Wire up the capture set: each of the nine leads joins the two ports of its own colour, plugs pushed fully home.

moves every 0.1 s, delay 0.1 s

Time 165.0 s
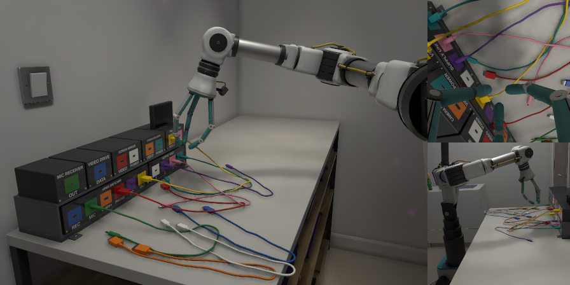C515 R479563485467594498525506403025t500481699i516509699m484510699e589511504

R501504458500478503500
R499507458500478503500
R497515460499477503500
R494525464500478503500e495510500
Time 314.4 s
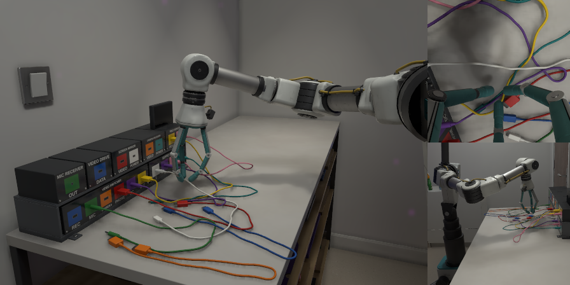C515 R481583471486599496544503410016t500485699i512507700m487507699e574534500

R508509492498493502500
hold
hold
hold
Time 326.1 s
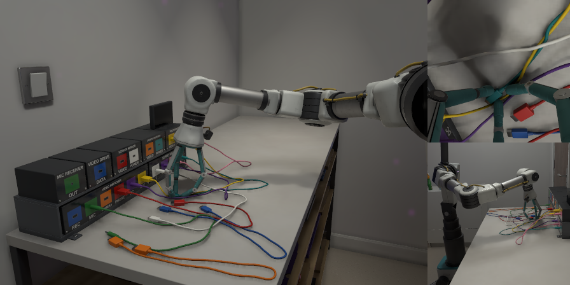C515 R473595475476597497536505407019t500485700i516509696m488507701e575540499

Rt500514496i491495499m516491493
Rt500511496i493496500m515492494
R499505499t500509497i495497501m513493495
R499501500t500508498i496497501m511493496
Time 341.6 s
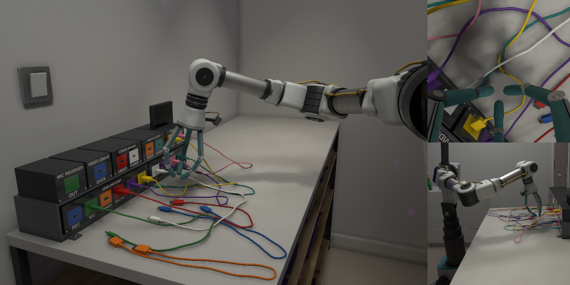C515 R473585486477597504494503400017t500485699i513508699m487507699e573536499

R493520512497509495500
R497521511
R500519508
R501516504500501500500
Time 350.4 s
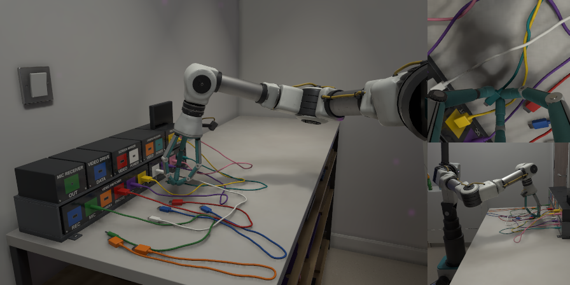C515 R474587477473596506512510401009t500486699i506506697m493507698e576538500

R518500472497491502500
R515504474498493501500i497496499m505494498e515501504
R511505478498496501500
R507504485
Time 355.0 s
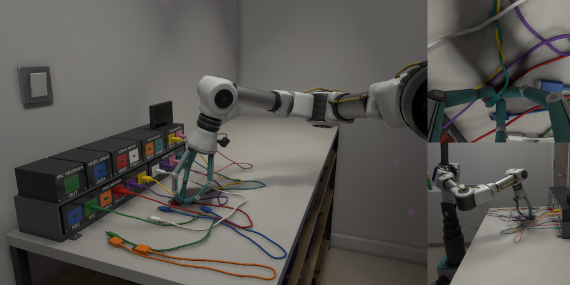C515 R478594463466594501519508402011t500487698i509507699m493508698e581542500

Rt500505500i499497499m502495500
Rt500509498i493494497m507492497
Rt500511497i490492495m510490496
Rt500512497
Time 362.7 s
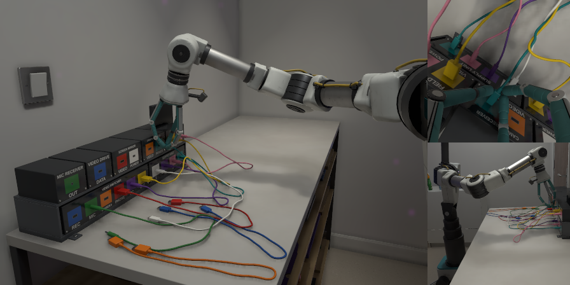C515 R463567504476595521464511407013t500484699i513506698m500509696e564528497

R515485478t500498500m496501500
R514488463t500497501i503502501m488502502
R511492448500501500500i503503501m487501503e497499499
R507495436i503503501m489500503e490499496
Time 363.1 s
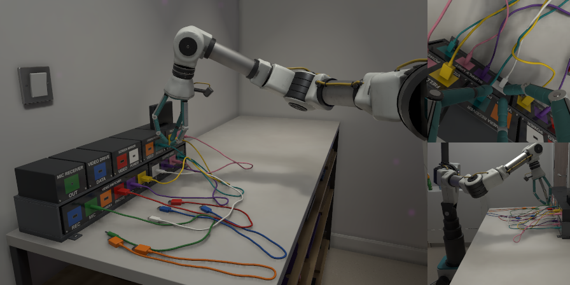C515 R467563494476595521464512408021t500481699i515508699m490510698e565527498

R504497429499501500500t500499500m494500501e486493494
R502498427499501501500i501501500e483487493
R501499427m498500500e480485491
R499502427499501501500e476484488
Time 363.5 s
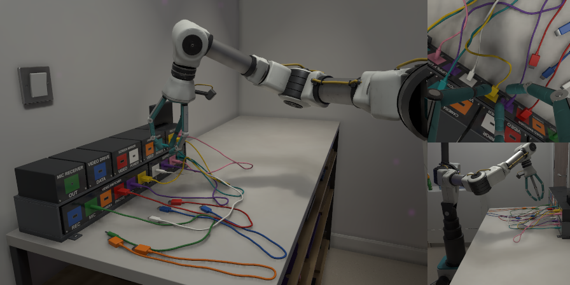C515 R468562470475594521462511408026t500481699i517510699m484510699e560523495

R496504428e471486484
R493512431498501500500e468494481
R490521437
R490535453
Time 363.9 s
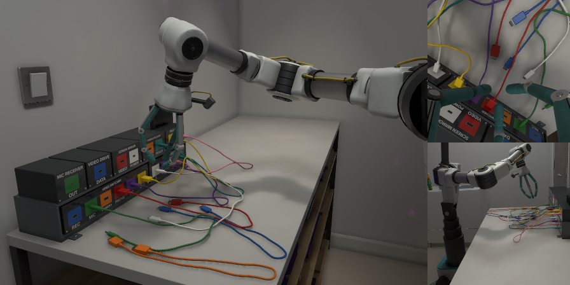C515 R466566447475595521461510408026t500481699i517510699m483510699e549520489

R491544469499501501500
R495544485
R498536493
R500522497
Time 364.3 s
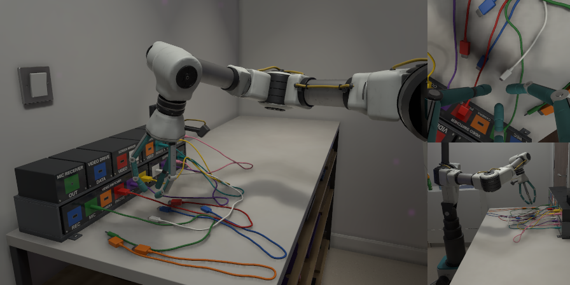C515 R464580439474595520460509409026t500481699i517510699m483510699e545527486

hold
hold
hold
hold
R501507499498495497500
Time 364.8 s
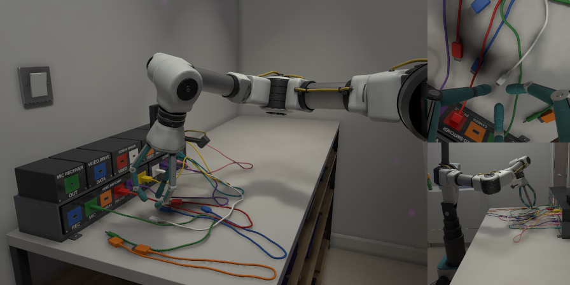C515 R464583439474595520460508409026t500481699i517510699m483510699e545529486

R501514498497492495500
R502522498496490494500
R501523498496492495500
R502521498
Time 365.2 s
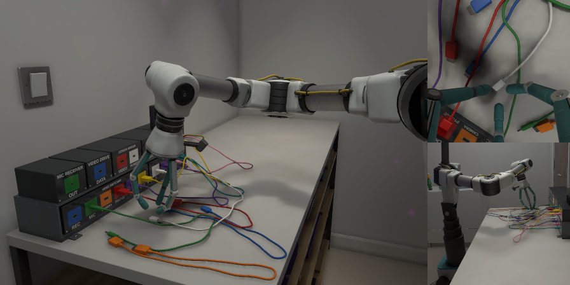C515 R464590438478597514470507405026t500481699i517510699m483510699e546532486

R501518498
R500516498500499500500
R501515498t500502500i498499500m502498500
R501511498t500505500i496498500m504497500
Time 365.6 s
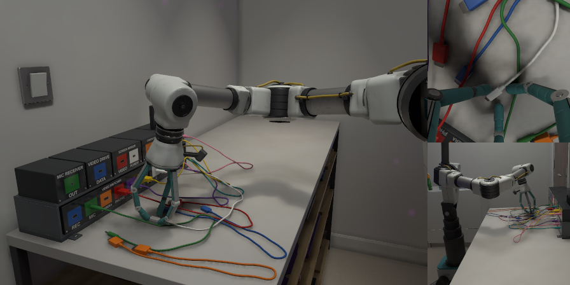C515 R464595438479597512472506404024t500481699i514508698m483510699e547535486

R500509500i499499502
R499508501t500505500i501500503m504498500
Rt500501500i502500503m504498500
Rt500499500i502500503m504498500
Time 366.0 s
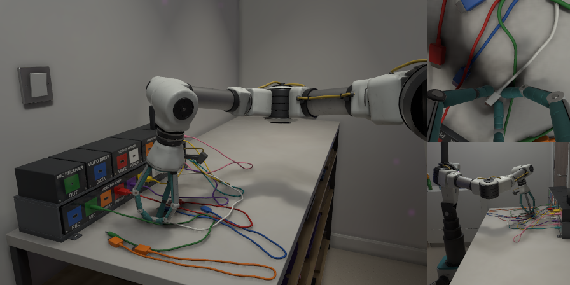C515 R465596438479597512472506404014t500485699i508506697m487507700e547535486

Ri501499503m500499500
Rm499500500
Ri505502502m502498499
Rt500504499i501499500m508495497
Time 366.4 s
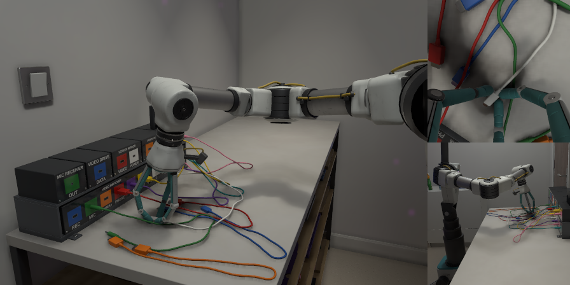C515 R464596438479597512472506404011t500484699i505504697m488507700e547535486

Rt500508498i496496498m513492495
R500507500t500510497i493494497m514492494
Rm511493496
R500505499
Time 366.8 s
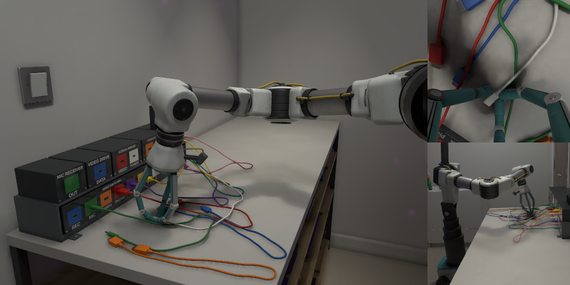C515 R464596438479597513472506404007t500485698i504504696m493506698e547536486

R500502499i494494498m509492497
R500498499
R500493499
R502485501500499500500
R504477505500498500500t500508498i496494498m505493497
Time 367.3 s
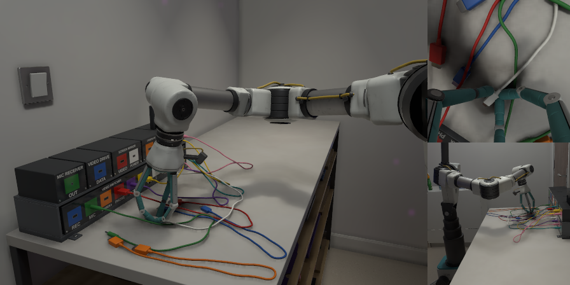C515 R464596438479597512472506404007t500485698i504504697m494505699e547535486

R509473513500494501500t500506499i498495499m503494498
R515474524500489501500
R520478533500483502500t500507498e541489526
R524485538501479503500m503495498
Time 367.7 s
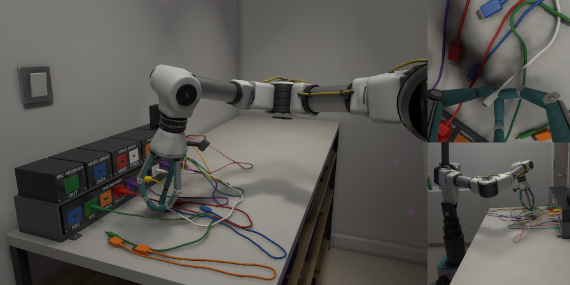C515 R466588442478597511478506403008t500484699i505503697m493505699e551532489

R524495540501478503500
R524506540501479502500
R520514535500483502500t500508498i497497499m508495497
R515519526500488501500
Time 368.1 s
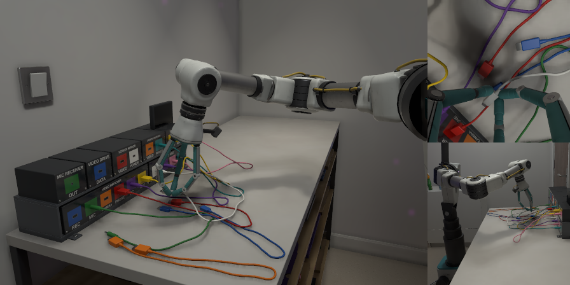C515 R474586455473596506502506400008t500484699i505503697m493505699e568530498

R510517515
R505510506
hold
hold
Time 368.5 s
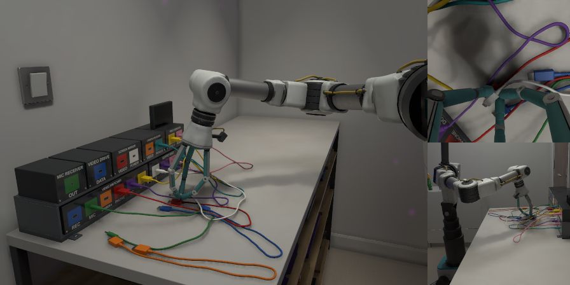C515 R478592463471596502512506401007t500485699i505504698m494506699e577532501

hold
R500501499500500501500
R500503498
R500504498501501502500
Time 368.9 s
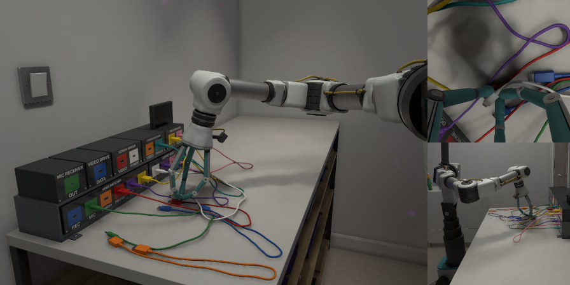C515 R478592463471596502512506401007t500485699i505504698m494506699e578533501

hold
R500501499
hold
hold
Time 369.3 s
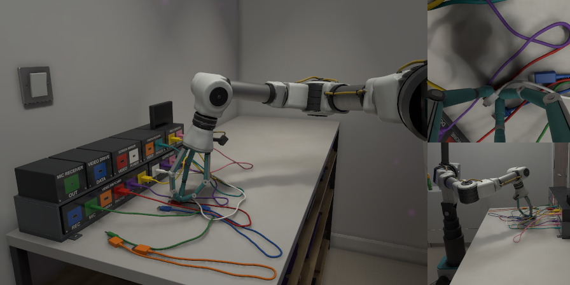C515 R477593462470595503511507401007t500485699i505504698m494506699e578533501

R501499499
hold
hold
R501500499500500501500t500506499i499498499m505495498
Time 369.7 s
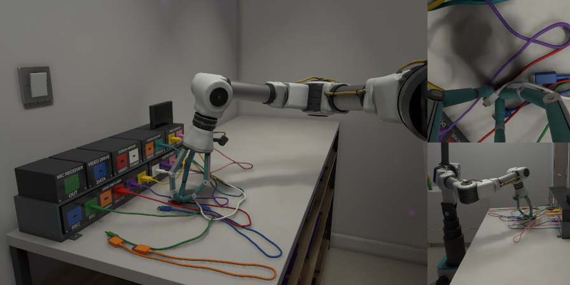C515 R478593463469595503511507401007t500485699i505504698m494506699e578533501

R501502498500500502500t500504499i500499500m503496498
R501503499i501499500m502496499
R501504499t500504499
R501505499m503497499
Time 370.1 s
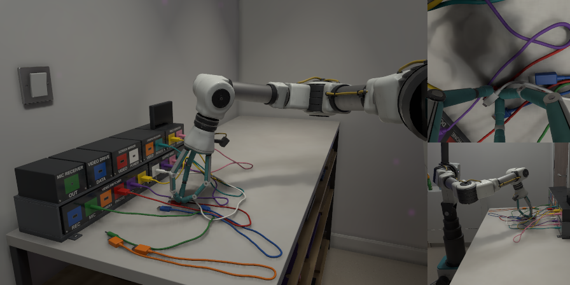C515 R478594463468595503511507401008t500484699i505505698m494506699e579534501

R501507499500500500500t500504499
R501508499i501499500m502498500
R501508499t500503499
Ri501499500m501499500
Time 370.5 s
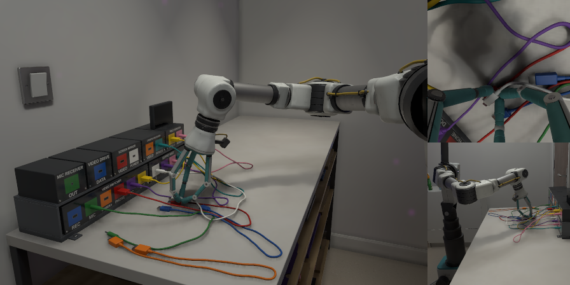C515 R477594462467594503511507401009t500484699i506505698m493505698e580534502

Ri501500500m502498500
hold
Rm502498501
hold
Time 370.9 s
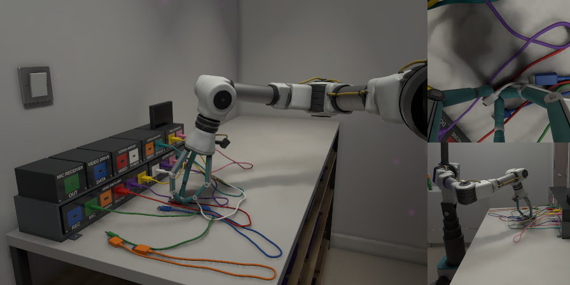C515 R477594462466594503511507401009t500484699i507505698m493505697e580534502

hold
R501503499
R501499499
R500498497502500499500
R500499496504500499500
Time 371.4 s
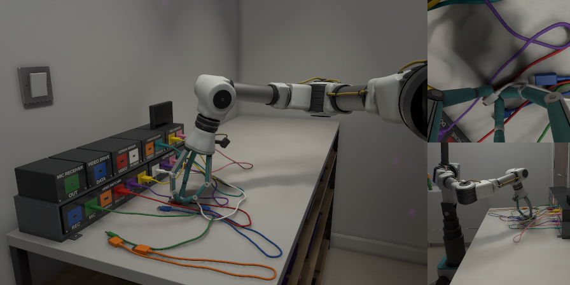C515 R478594462467594503511507401010t500484699i507505698m493505698e579534501

R500501496505500499500
R500504497i501499501m502498500
R501506498
R501508499
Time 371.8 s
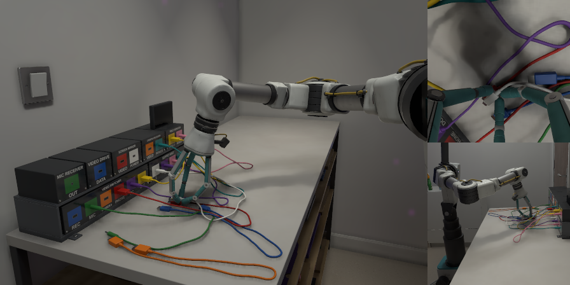C515 R477594462467594507511512401010t500484699i508505699m493505698e577534501

R501508500
hold
Rt500503500i499499499
hold
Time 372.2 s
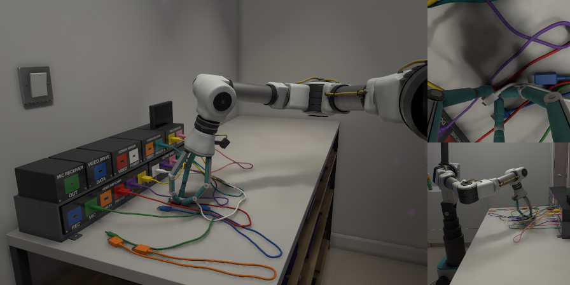C515 R477594462467594508511512401011t500484699i508505699m492505698e578534501

hold
hold
hold
hold
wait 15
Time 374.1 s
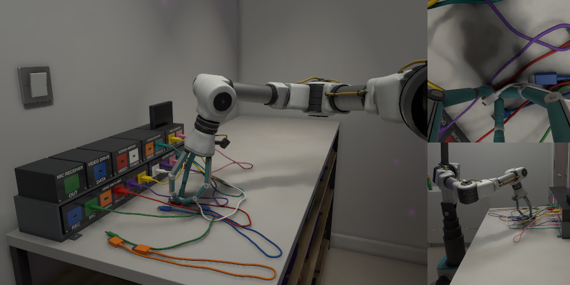C515 R477594462467594508511512401011t500484699i507505698m492505698e578534501

hold
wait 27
Rt500507498i496496498m507495498
R501506499t500511497i491493496m512492496
R501504499t500513496i489492495m515491494
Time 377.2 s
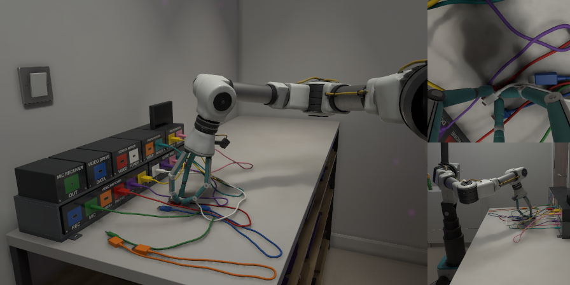C515 R477594462467594508511512401010t500484699i507505698m492505698e578534501

Ri490493495
hold
hold
hold
